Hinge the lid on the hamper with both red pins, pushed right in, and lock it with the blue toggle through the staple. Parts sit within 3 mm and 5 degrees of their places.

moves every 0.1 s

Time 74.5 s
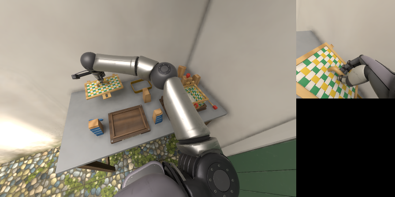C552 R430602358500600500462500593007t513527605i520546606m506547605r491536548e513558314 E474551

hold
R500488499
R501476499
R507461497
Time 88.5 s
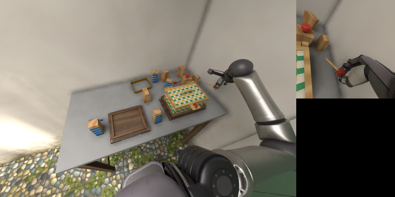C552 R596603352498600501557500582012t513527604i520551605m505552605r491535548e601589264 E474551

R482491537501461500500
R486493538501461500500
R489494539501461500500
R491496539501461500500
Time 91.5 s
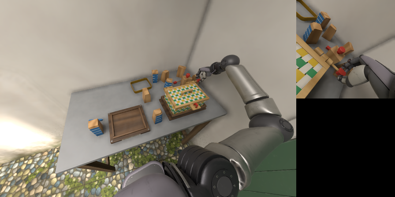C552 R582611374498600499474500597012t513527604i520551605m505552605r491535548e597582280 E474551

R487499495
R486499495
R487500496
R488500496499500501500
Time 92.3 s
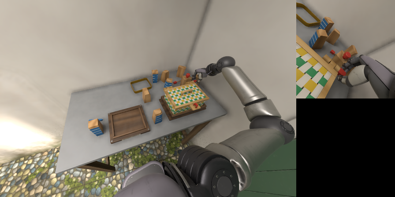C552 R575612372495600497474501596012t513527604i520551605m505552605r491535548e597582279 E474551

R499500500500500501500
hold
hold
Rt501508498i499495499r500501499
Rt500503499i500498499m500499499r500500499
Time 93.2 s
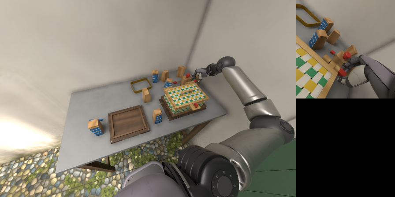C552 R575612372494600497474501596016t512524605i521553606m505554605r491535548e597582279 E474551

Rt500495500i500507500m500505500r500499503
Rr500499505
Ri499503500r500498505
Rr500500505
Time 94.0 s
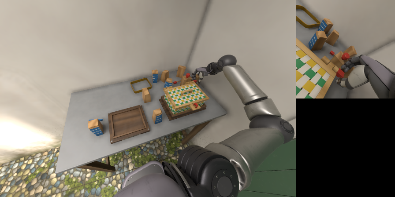C552 R575611372494600497474501596027t512520605i520559606m505559605r491534555e597582280 E474551

R470474527493493495500t500501500
R458478539489490493500m500499500
R452485545488488492500i500499500m500500501
R451496545488488491500m500499500
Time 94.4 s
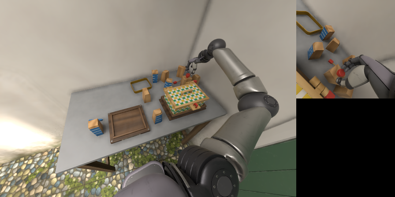C552 R563602383502599485464514592025t512520605i520558606m505558605r491534555e585570297 E474551

R454510540490489492500
R466527529493492494500
R479540517496496496500
R491547507
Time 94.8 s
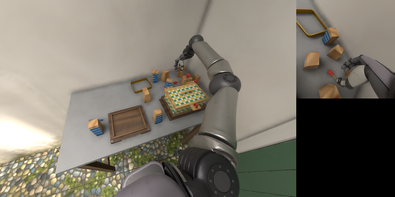C552 R551609394512596476456527586024t512521604i520557606m505558605r491534555e565566312 E474551

R497547502
R499540500e503519500
R500530499
R500517499
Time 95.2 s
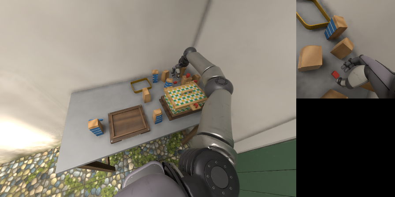C552 R550624395513596475456528585024t512521605i520557606m505558605r491534555e565572313 E474551

hold
hold
hold
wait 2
R500498498
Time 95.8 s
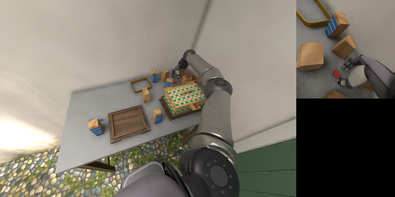C552 R550626395513596476456527586024t512521604i520557606m505558605r491534555e565573313 E474551

hold
hold
R500499499500499500500
hold
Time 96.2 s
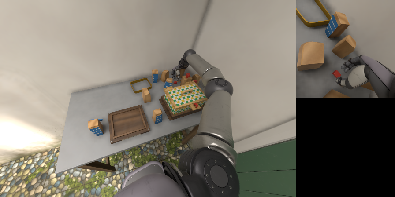C552 R551626395513596476456527585024t512521604i520557606m505558605r491534555e565573313 E474551

hold
hold
R499508498
R499516498500501500500
R500521498
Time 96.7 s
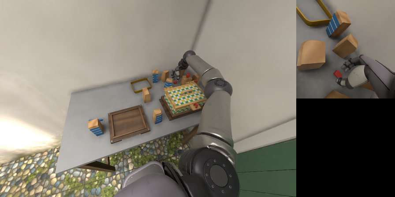C552 R550629395513596475456528585024t512521604i520557606m505558605r491534555e565574313 E474551

R500519499
R500513499502502500500
R499506500503505501500
R499501501505510502500
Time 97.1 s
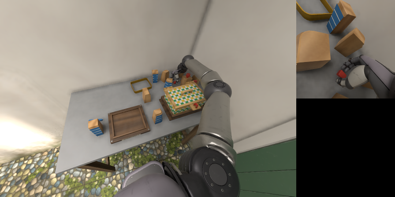C552 R550634395511597477458526587024t512521604i520557605m505558605r491534555e566576313 E474551

R500500502507513503500
R500500503509516503500
R500500503510517503500i500502500
R499500503510518502500i501502500
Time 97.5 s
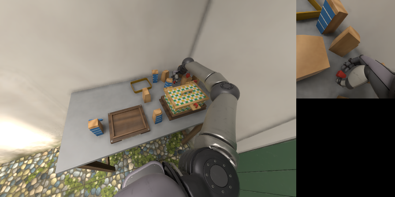C552 R550634396505599484474516595024t512521605i520557605m505558605r491534555e571575310 E474551

R499500503510518502500
R498499502510517502500
R498499502509515501500
R499499501507511500500
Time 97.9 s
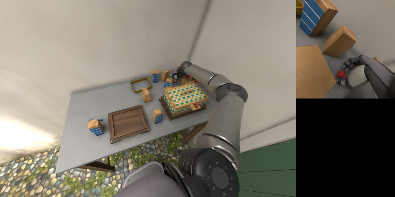C552 R550635398500600496494504600025t512521605i520558605m505558605r491534555e575574307 E474551

R499499501505507500500i499500500
R499499500503504500500
R499499500
hold
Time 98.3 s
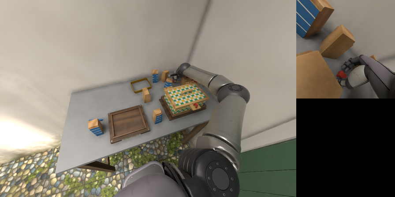C552 R550635398500600500500500600025t512521605i520558605m505558605r491534555e576573306 E474551

Rt500505500i500496500m500496500
Ri500495500m500495500
Rt500505500
Rt500505500i500495500m500495500
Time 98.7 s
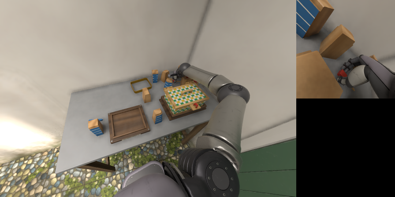C552 R550635398500600500500500600016t512525605i520554605m505554605r491534555e576573306 E474551

Rt500505500i500495500m500495500
Rt500501500i500495500m500495500
Rt501503499i500499499m500499499
Rt501509497i500498498m500498498r500500499
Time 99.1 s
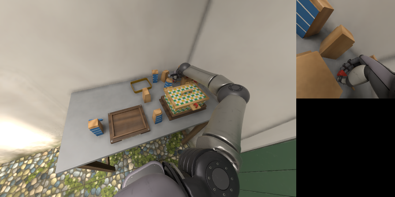C552 R550635398500600500500500600013t512525605i520551606m505551606r491534555e576573306 E474551

Rt502514495i499497498m500497497r500500497
Rt501513496i499495499
R500498499t501511497i499494499m499495498
R500492499r500500498
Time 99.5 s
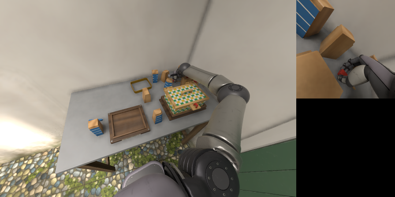C552 R550635398500600500500500600012t513528604i520552606m506552605r491534552e576573306 E474551

R500483499t501510497r500500498
R499473499i499494498r500500498e504498497
R499467499
R499470499r500501498
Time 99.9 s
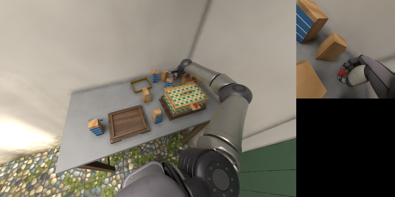C552 R550627398500600500500500600012t513527604i520552605m505552605r491534550e577573305 E474551

R499476499
R499485499
Rr500501498
hold
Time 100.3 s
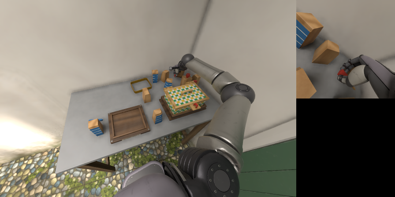C552 R550621398500600500500500600012t513527604i520552605m505552605r491535548e577571305 E474551

hold
R500488499
R499476499
R499460499
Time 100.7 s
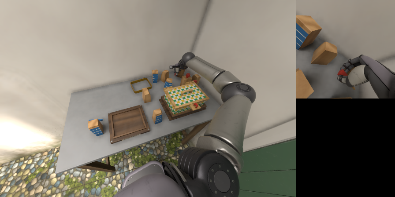C552 R550619398500600500500500600012t513527604i520552605m505552605r491536547e577570305 E474551

R497449496
R487447485500497500500
R476454473500494500500
R465471460500492500500
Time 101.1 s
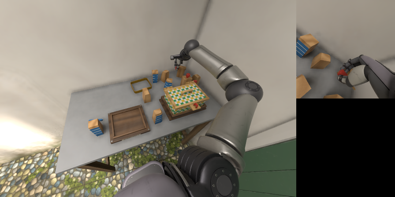C552 R546601394500600500497500600012t513527604i520552605m505552605r491536547e579566303 E474551

R459489452500490500500
R455502448500489500500
R454509447500489500500
R453511447500489500500
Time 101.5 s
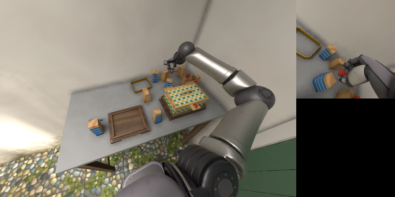C552 R532599377500600501485499599012t513527604i520552605m505552605r491536547e584568298 E474551

R453512447499489501500
R453512447499489501500
R454512448499489501500
R457513452500489501500e499504502
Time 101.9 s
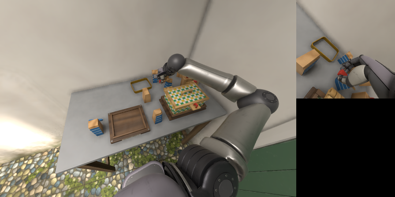C552 R516604359499600501472499596011t513527604i520552605m505552605r491536547e586569296 E474551

R463514458500491500500
R475517471500494500500
R487518485
R495514494t500510497
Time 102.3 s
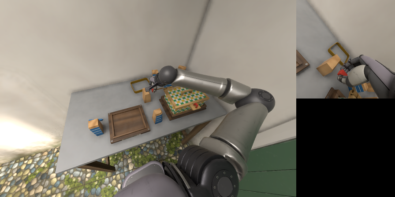C552 R506609348499600502464498593011t513527604i520552605m505552605r491536547e585570297 E474551

hold
hold
hold
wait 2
R499500501
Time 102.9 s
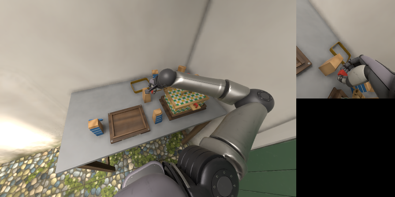C552 R506611347499600501464499593011t512528604i520552605m505552605r491536547e585570297 E474551

hold
hold
hold
hold
R501499500
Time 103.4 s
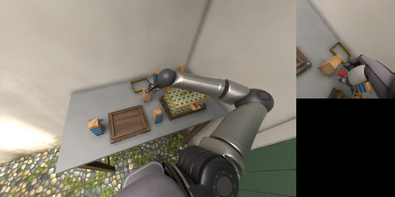C552 R506611347499600501464499593011t512528604i520552605m505552605r491536547e585570297 E474551

R504500501499501501500
R506500501
R507499502
R507499502
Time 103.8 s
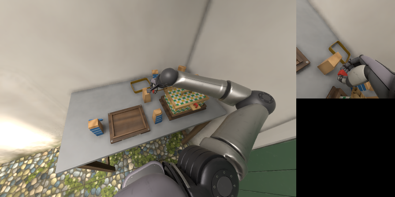C552 R508611348498600500465499594011t512528604i520552605m505552605r491536547e586571296 E474551

R507499502
hold
hold
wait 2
R502499501
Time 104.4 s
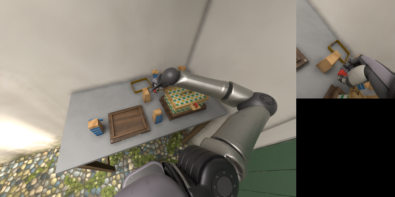C552 R509611349498600500465499594011t512528604i520552605m505552605r491536547e587572295 E474551

R506499502501500499500
R508500502
R509500502
R510500503
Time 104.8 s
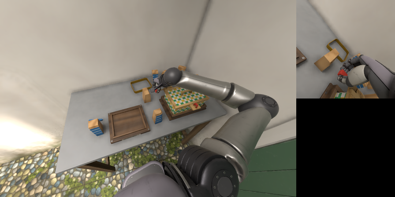C552 R512611350499600501465499594011t512528604i520552605m505552605r491536547e589573294 E474551

R511499504
R512499504
R512499504
R512500503
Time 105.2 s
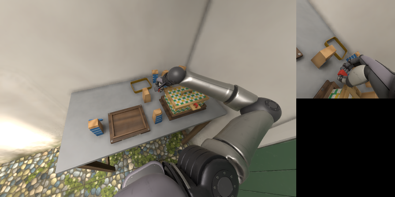C552 R516611351499600501465499594011t512528604i520552605m505552605r491536547e590574291 E474551

R510501503501501498500
R506502502501501497500
R502502501502500496500t502510497i499493498
hold
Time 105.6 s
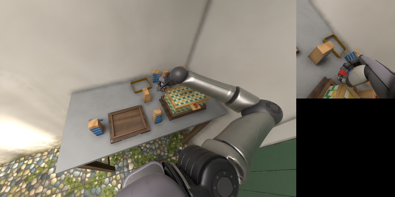C552 R519612352501600502466498594011t512528604i520552605m505552605r491536547e591575290 E474551

R500501499501500498500
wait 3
Rt501505499i499497499m500498500
Rt501500500i500499500m500499500
Rt500498500i500502500m500501500
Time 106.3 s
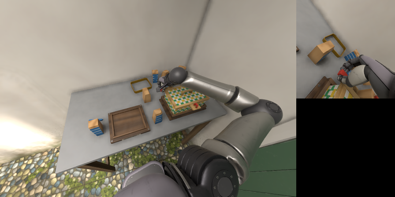C552 R519612352503600503465498594012t512527604i520552605m505552605r491536547e591575291 E474551

Rt500497500i500503500m500503500
Rt500496500i500504500m500504500
Rt500495500i500506500m500506500r500499502
Ri500504500m500504500r500499504
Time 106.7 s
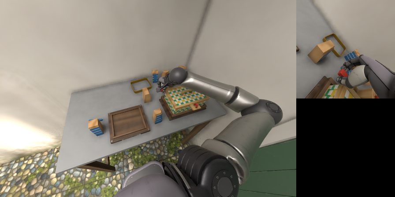C552 R519612352503600503466498594021t512523605i520556606m505556605r491536547e591575290 E474551

Rr500498505
Rr500499505
Rt500499500r500499505
R499494500
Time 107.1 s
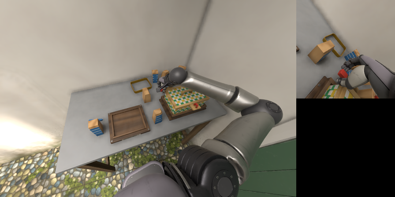C552 R519612352503600503465498594025t512520604i520558605m505558605r491534553e591575290 E474551

R499484499m500501500
R499471499
R499459499
R499456500
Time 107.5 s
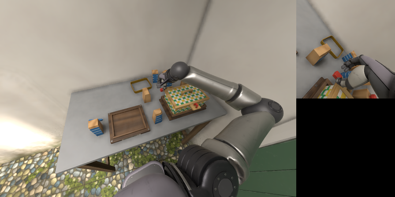C552 R519604352503600503466498594026t512520604i520558605m505559605r491533555e590573291 E474551

R499462500
R499474500
hold
R499495499
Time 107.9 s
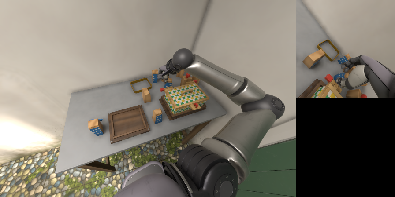C552 R519594352503600503465498594026t512520604i520558605m505559605r491533555e589570293 E474551

hold
hold
hold
B496507500
B489519500
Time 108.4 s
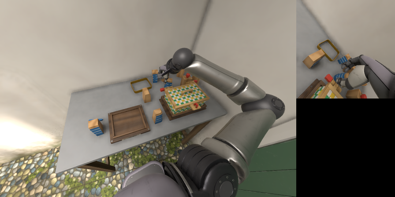C552 R519594352503600503465498594026t512520604i520558605m505559605r491533555e589570292 E474551

B481532500
B476542500
B472548500
B471550500
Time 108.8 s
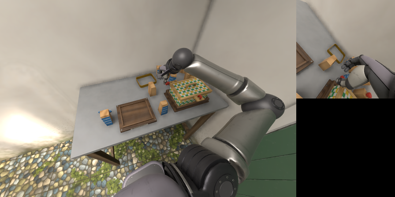C552 R519593352503600503465498594026t512520604i520558605m505559605r491533555e589570293 E474551

B472547500
B476541499
B482531499
B490519500
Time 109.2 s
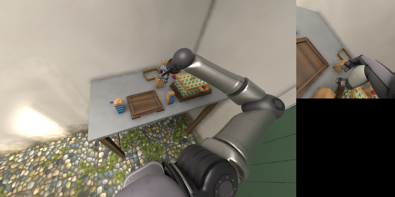C551 R520593353503600503465498594026t512520604i520558605m505559605r491533555e590571294 E474551

hold
hold
hold
hold
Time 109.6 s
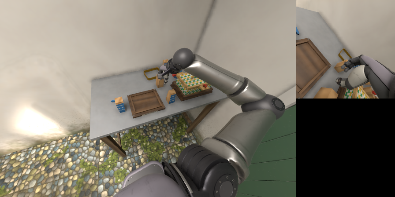C552 R519594352503600503466498594026t512520604i520558605m505559605r491533555e589570292 E474551

hold
hold
hold
R488502503500501500500
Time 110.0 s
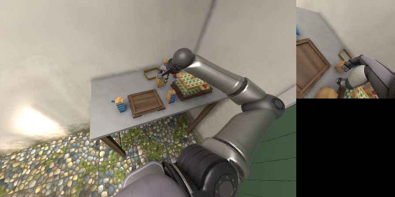C552 R519594352503600503465498594026t512520604i520558605m505559605r491533555e589570293 E474551

R475504507500502499500
R457507512500503498500
R444509517501505497500
R434510519501506497500
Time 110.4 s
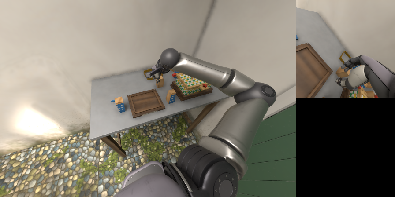C552 R507596356505600503469499595026t512520604i520558605m505559605r491533555e580563301 E474551

R428512518501506497500i500501500
R425512513501506498500e429480534
R424513506501506498500t500499500e426486528
R424513497501507497500e424492522
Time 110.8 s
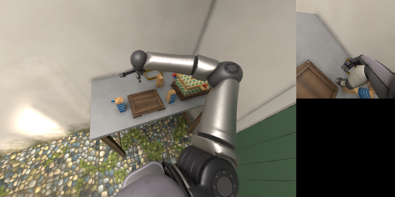C552 R482600361509600503476499597027t512520604i520559605m505559605r491533555e556554313 E474551

R425513488501507497500i500501500m500501500
R427513480501507497500
R430514474501506497500t500499500
R436520472500506498500e431508497
